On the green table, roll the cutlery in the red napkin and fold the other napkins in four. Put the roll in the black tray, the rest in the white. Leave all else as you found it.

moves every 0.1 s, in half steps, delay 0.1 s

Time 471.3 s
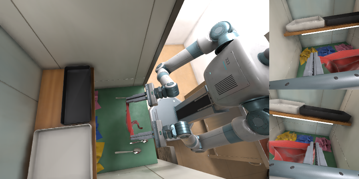C565 R509690316411543489488500599007e582713388 L516690262409541489487500599002e632725255

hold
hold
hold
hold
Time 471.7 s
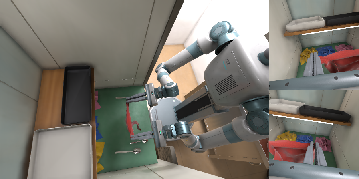C565 R509690316411543489488500599007e582713388 L516690262409541489487500599002e632725255

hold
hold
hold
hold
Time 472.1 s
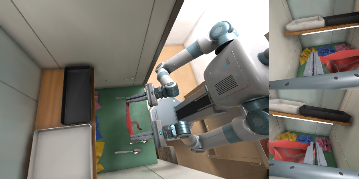C565 R509690316411543489488500599007e582713388 L516690262409541489487500599002e632725255

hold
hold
R512498510500500508500 L512500508499500506500
R522500518497500515500 L522500516499500515500
R530502526496500521500 L531502520498500519500
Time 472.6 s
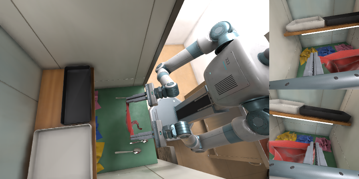C565 R509690316410542489488500599007e582714389 L516690262409540489487500599002e633726255

R531500528497500523500 L533500522496500521500
R529502529497500523500 L531502520496500519500
R528502527498500521500 L531502520496500519500
R528502525496500521500e530510553 L530502518496500519500
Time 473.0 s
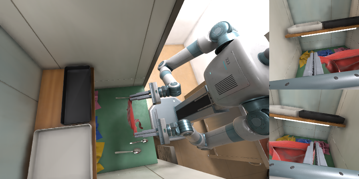C565 R514691320405530488487500599008e589717398 L521691266405529488488500599002e647728259

R532502526498500521500 L532500518496500519500
R534500526498500519500 L536500517497500517500
R536500527499502515500 L538500516499500515500
R538500525499502513500 L540502514499500513490
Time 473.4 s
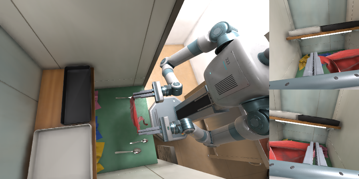C565 R520691325402518487487500599008e595719407 L527691269402518488488501599002e660728263

R538502525498502511500 L540502514499500513500
R538500525499502513500 L541502512496498511500e564492523
R538500527499502513500 L542500514498498511500
R538500527499502513500e528502537 L542500514498498511500
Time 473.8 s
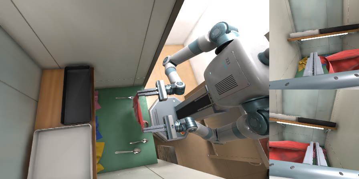C565 R527692328401510487487500599008e602721413 L534692272401510488488500599002e673727267

R536500527498502511500 L539500510498498511500
R525498519 L528500504
L514500499
hold
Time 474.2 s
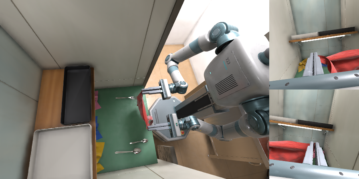C565 R533692332401504486486501599008e607722419 L540692275401504488488500599002e683725272

L501500494498498500500
hold
hold
R501498506
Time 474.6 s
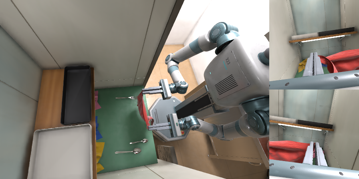C565 R533692332401504486486500599008e607722419 L540692275401503488488500599002e684725273

hold
hold
hold
Re517508494
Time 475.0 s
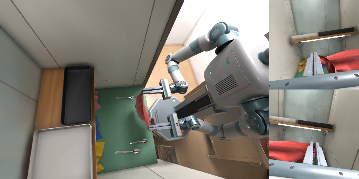C565 R534692332401504486486500599008e607722419 L541692275401503488488500599002e684725273

Re546516486
Re571524479
Re584524472
Re585524468
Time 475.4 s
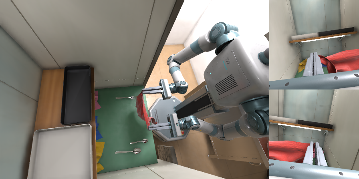C565 R533692332401504486486501599008e614724417 L541692275401503488488500599002e684725273

Re586520463
Re584518460
Re563512468
R499498506
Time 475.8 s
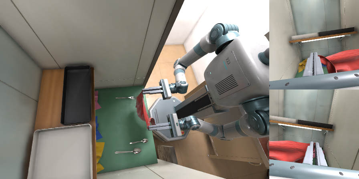C565 R534692332401504486486501599008e628727411 L541692275401503488488500599002e684725273

hold
hold
hold
hold
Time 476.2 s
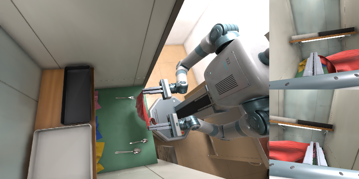C565 R534692332401504487487500599008e633728409 L541692275401503488488500599002e684725273

hold
hold
hold
hold
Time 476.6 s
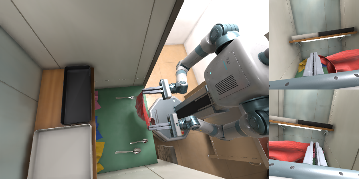C565 R534692332401504487487500599008e633728409 L541692275401503488488500599002e684725273

hold
hold
hold
hold
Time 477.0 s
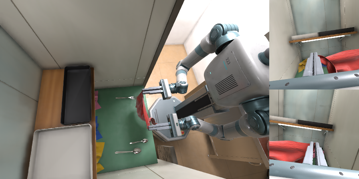C565 R534692332401504487487500599008e633728409 L541692275401503488488500599002e684725273

hold
hold
hold
hold
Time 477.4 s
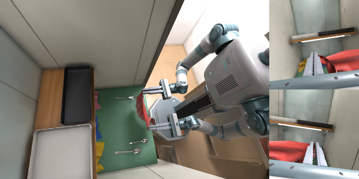C565 R534692332401504487487500599008e633728409 L541692275401503488488500599002e684725273

hold
hold
R496512501502504498500 L499516496499498496500
R495528495503508493500 L495532497500498492500
R490540492502510491500 L491542496501498487500
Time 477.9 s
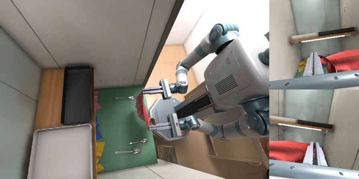C565 R533693332401504487487500599008e633728409 L540693275401503488488500599002e684725273

R488540492502510489500 L489542496501498485500
R482540494501508487500 L483542495501498485500
R478538494501506485500 L479540496501498485500
R472538496501506485500 L472538496501498485500
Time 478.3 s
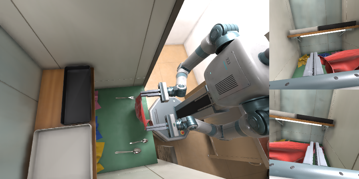C565 R531700330401510491491500600008e634729404 L538700275401511488488500599002e682725273

R471536496501506485500e478500474 L470538494501500485500
R469536496501506485500e476500474 L470536494501500485500
R469536496499506486500e476500474 L470536494501500485500
R469536496499506486500e478500474 L470534494501500485500
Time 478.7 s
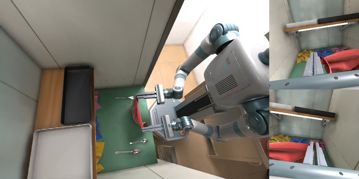C565 R526707329402519495495500600008e631729399 L533707274403519488487500599002e676727271

R469536498499506486500 L470536494501500485500
R469534496501506485500 L470534494501500485500
R471536496501506485500 L470536494501498485500
R471534496501506487500 L470534494501498485500
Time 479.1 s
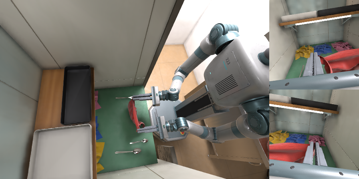C565 R520714328404527498498500600008e627729395 L527714273405528488488501599002e668728269

R471536498501504485500 L471536496501500487500
R471534498501504485500 L471534496501500487500
R471534498499506486500 L471534496501500485500
R471534496499506486500e471494478 L470534494501500485500
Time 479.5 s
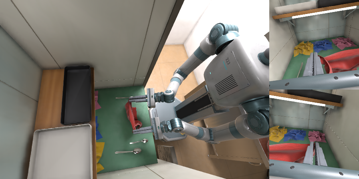C565 R514720327406535501501500600008e624728390 L521721273407535488487501599002e661729268

R471534496499506486500 L470534494501500485500
R469536498501506485500 L471536496501500485500
R469534498501504487500 L471534496501500485500
R471532496499504488500 L471532496501500485500
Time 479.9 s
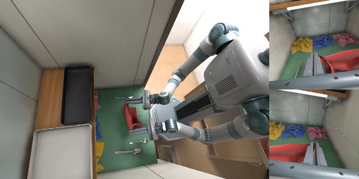C565 R509727326410543504504500600008e619727386 L516727272411544488488501599002e654729266

R471530498499504486500 L471532496501500485500
R471530498499504486500 L471530496501498487500
R469530498499504486500 L471530496501498487500e453496490
R469530498499504486500 L471528496501500487500e450494488
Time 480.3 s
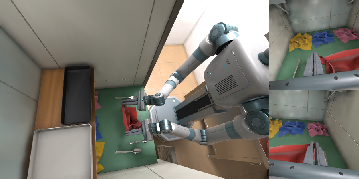C565 R503733326414551506507499600008e614726382 L510733271415551489488501599002e646729266

R469530496499504486500 L471528496501500485500
R469528498499504488500 L471528496501500485500
R471528498498502488500 L469528496501500485500
R471528498497502486500 L471530496501500487500
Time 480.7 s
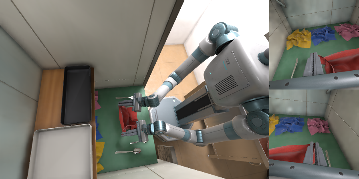C565 R497739325419558508509499600007e609724378 L504739270419558489487501599002e638728264

R469528498497504486500 L471528496501500487500
R469528498499504486500 L471528496501500487500
R469528498499504488500e460482484 L471528496501500485500
R471528498499504488500 L471528496501500485500
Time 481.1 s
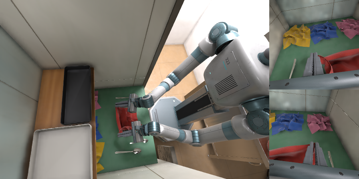C565 R491744324424564508511500599008e603722375 L498745270424565490487501599002e630726264

R471528498499504488500 L471528496501500485500
R471528498497504486500 L471528496501500487500
R469528498497502486500 L471526496501500487500
R471528498497502486500 L471528496501500487500
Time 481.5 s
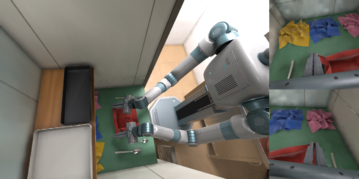C565 R485750323430570510513499599007e596718371 L492750269430571491488501599002e621724264

R471528498499504486500 L471528496501500485500
R471526498499504488500 L471528496501500485500
R473526498499504488500 L472526496501500487500
R482516500 L483516497500500492500
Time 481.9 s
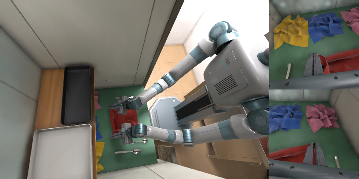C565 R480756323436576510515499599007e590714368 L487756268436577492488500599002e612721264

R492506500
hold
R502496502500500500500
hold
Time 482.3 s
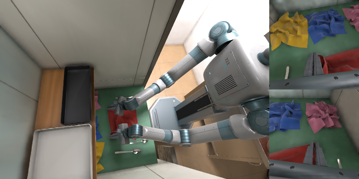C565 R477758322439578511516499599007e587712366 L484758268439579492488500599002e609719264

L500498500500500500513
L500500500
L502498498500500500526
R502498502 L504496497
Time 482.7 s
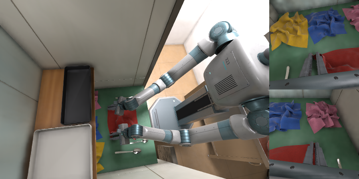C565 R477758322439579511516499599007e586712366 L484758267439579492488500599015e609719264

L505490495498500500505
L507480492500500498500
L510470490499500496505
L514460489501500496500
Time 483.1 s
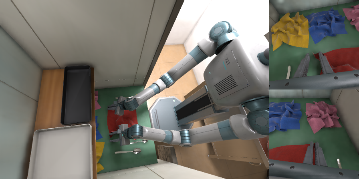C565 R477758322439579511516499599007e586712366 L485757267440579492488501599035e609719263

L522458489501500494500
L532456495500500492500
L541456502500500490500
L551458510502500489500
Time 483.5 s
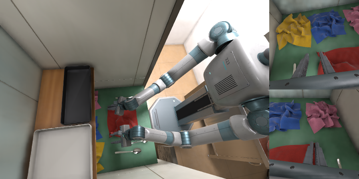C565 R477758322439579511516499599007e586712366 L488750264443581492488501599040e608719261

L556460515502500489504
L559462516502500489500
L556466515502500489500
L539476512500500492500
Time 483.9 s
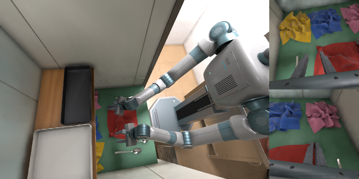C565 R477758322439579511516499599007e586712366 L497743266448585493488500599044e610719261

L520488506
hold
hold
hold
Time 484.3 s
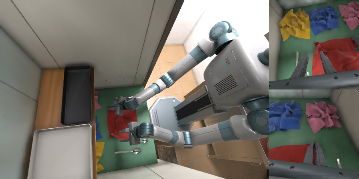C565 R477758322439579511516499599007e586712366 L502740267451587493488501599044e611720262

hold
R502498502500500500508 L513498503500500502500
R502500502500500500523 L526498505
R503496504 L534500507499500504500
